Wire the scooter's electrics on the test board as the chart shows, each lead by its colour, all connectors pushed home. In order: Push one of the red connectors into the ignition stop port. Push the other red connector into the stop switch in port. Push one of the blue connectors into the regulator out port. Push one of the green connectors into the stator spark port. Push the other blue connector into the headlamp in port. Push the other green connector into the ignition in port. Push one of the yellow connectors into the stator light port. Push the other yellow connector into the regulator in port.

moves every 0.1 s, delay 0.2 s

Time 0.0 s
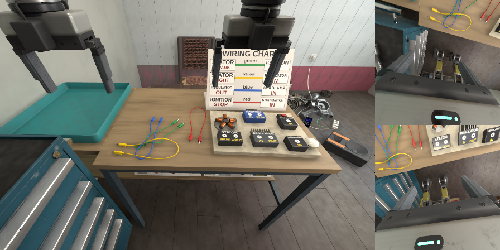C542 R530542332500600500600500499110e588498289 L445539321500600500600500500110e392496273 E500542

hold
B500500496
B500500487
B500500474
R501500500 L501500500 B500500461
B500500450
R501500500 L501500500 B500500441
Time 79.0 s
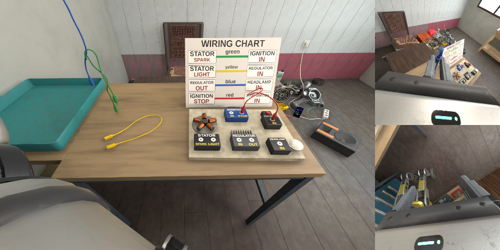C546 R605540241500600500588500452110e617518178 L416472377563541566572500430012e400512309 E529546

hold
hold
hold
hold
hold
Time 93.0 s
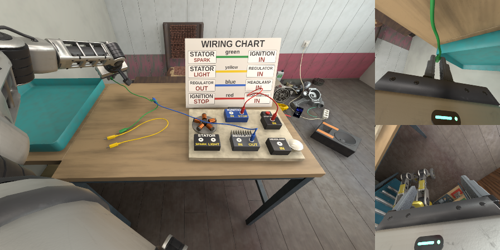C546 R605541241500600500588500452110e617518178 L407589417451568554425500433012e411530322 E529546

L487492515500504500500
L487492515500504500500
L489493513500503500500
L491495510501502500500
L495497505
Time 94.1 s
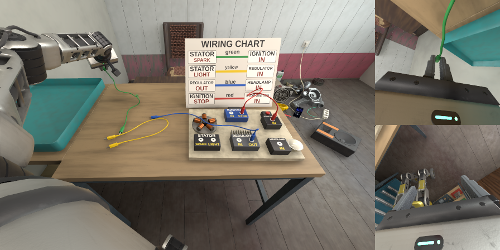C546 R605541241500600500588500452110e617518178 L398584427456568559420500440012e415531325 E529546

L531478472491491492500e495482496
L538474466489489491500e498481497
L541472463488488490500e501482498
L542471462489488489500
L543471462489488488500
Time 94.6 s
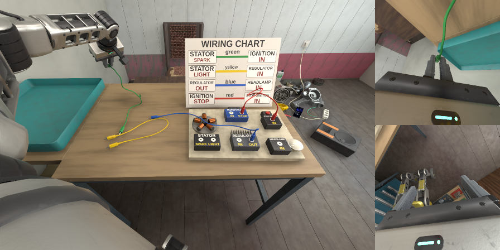C546 R605541241500600500588500452110e617518178 L413573414458580542429500429012e413524323 E529546

L543472462489488487500
L545474461490488487500
L546477460491487486500
L547483459491487485500e503490500
L549489458491486484500
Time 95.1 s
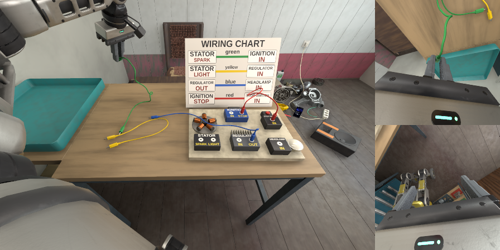C546 R605541241500600500588500452110e617518178 L437558393472594519447501415012e414517322 E529546

L551495457491486483500
L551500457492486482500
L551502457493486481500
L551503457494485481500e491503495
L551504458495485481500
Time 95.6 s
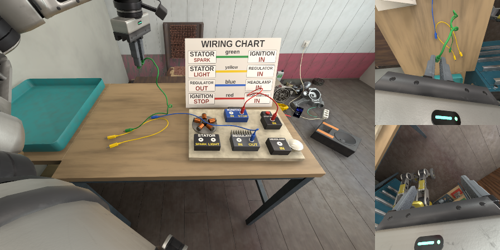C546 R605541241500600500588500452110e617518178 L463555370500600501471501404012e413516322 E529546

L551506460496485481500
L548515463497486481500
L544524467498486481500
L539533472500487482500
L535539477501488483500
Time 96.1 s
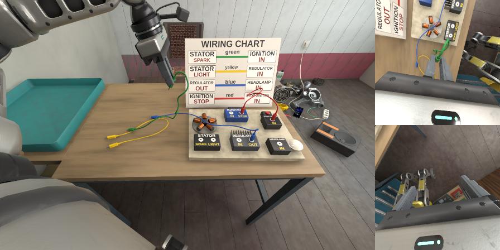C546 R605541241500600500588500452110e617518178 L490560349533594500498501400012e408520319 E529546

L531543480501488484500e494514497
L528544482501489485500e499511500
L524543485502490486500
L518542488502492488500
L511536492502494491500
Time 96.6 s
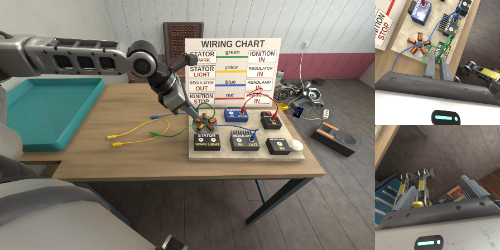C546 R605541241500600500588500452110e617518178 L507582338557581512520501402012e405527318 E529546

L505527496501496494500
L501516499
L499508500
hold
hold
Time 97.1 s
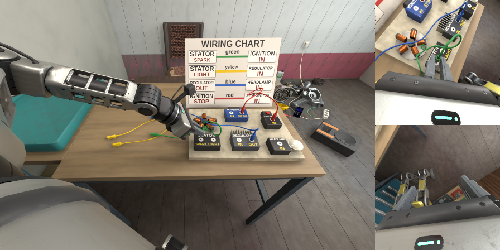C546 R605540241500600500588500452110e617518178 L511596336565573519528500404012e407534319 E529546

hold
hold
hold
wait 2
L500502499
L500504498
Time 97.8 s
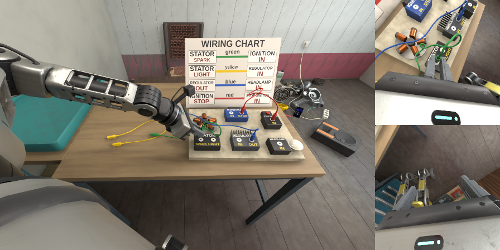C546 R605541241500600500588500452110e617518178 L511597336565573519528500404012e407534319 E529546

L501505498
L501506499
L500507500
L499509500
L499512500
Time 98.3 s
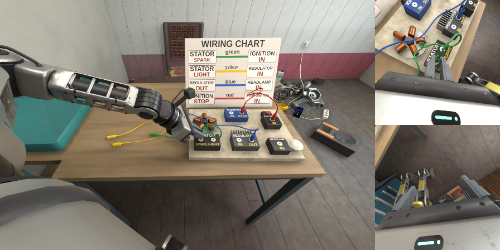C546 R605540241500600500588500452110e617518178 L511599335565573519528500404012e407535319 E529546

L500516500
L500513500
L500514500
L500513500
hold
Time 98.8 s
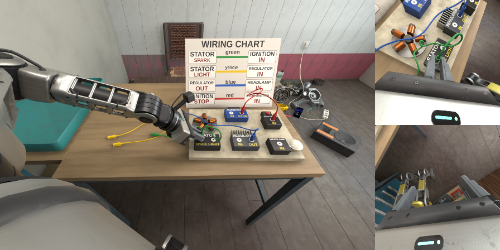C546 R605541241500600500588500452110e617518178 L511602336566572519528501404012e407537319 E529546

hold
L500506500
L500502500
L500500500
L500498500
hold
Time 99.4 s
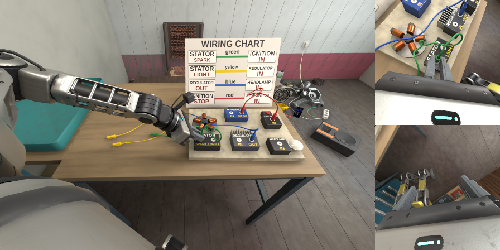C546 R605541241500600500588500452110e617518178 L511602335566573519528500404012e407537319 E529546

hold
L500498499500500500514
hold
L499499500
hold
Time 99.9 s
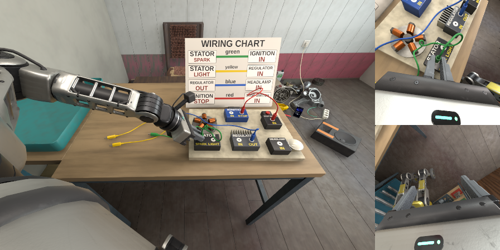C546 R605540241500600500588500452110e617518178 L511601335565573519528500404026e408537319 E529546

L498499500
L490489498500500502500
L481478497499500505526
L477467501497501512500
L476462508494502520500
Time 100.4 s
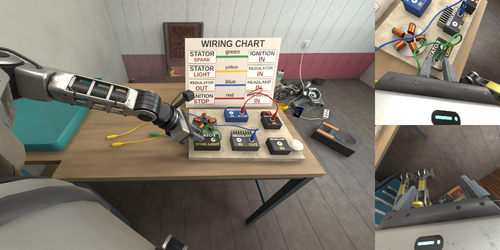C546 R605541241500600500588500452110e617518178 L509599335564574519528500404026e406535318 E529546

L474465518493503524500e512476508
L471473527493503526500
L469481533493503527500
L467488536493503528500
L465494538494502528500
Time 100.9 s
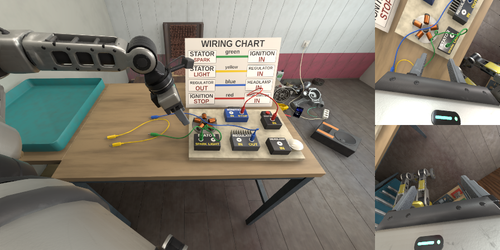C546 R605540241500600500588500452110e617518178 L495582342535593509525501403052e406525318 E529546

L465501538494502528500
L467511536494503528500e536493516
L470521533495503528500
L472530529496502528500
L474537526496502528500
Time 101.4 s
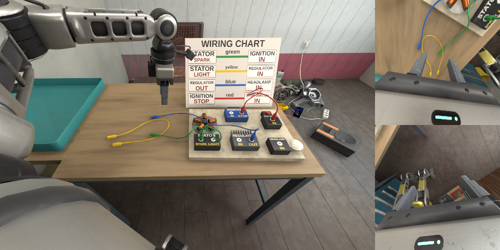C546 R605540241500600500588500452110e617518178 L477580361485599496519499402052e423519327 E529546

L478540523497503525500
L482540519498503522500
L487535513499502516500
L493528508499501511500
L497517504
